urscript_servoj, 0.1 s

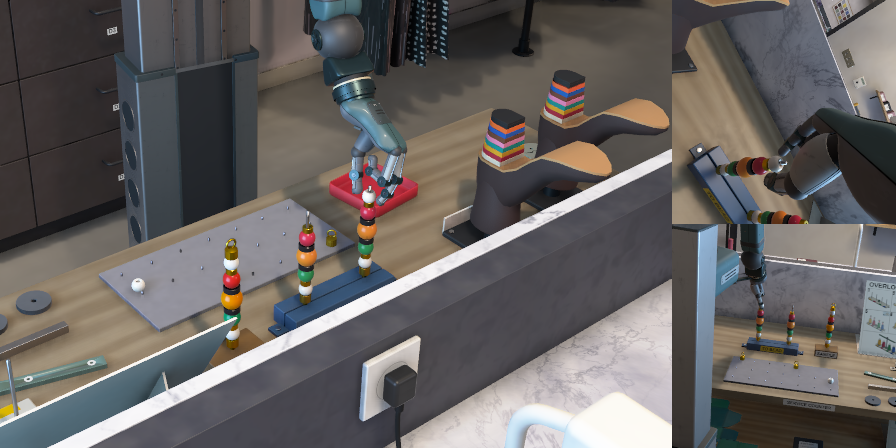R joints 2 66 100 -26 -27, 631 -23 179, 10 -28 -96, 94 33 0, 17, tips 15 25 124, 15 69 125, 7 44 68. Torso joints 936. Base. Camera 1838 -828 1048, -72 44 -54, 50 86 4
servoj([0.0369, 1.1486, 1.7407, -0.4481, -0.4772])
rq_move(210)
set_thumb([0.015, 0.025, 0.124])
set_index([0.015, 0.069, 0.125])
set_middle([0.007, 0.044, 0.068])
set_torso([0.936])
set_base([0.000, 0.000, 0.0000])

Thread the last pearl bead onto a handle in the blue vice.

servoj([0.0296, 1.1343, 1.7567, -0.4498, -0.4751])
rq_move(207)
set_thumb([0.015, 0.024, 0.124])
set_middle([0.006, 0.044, 0.072])
set_base([0.000, 0.000, 0.0001])
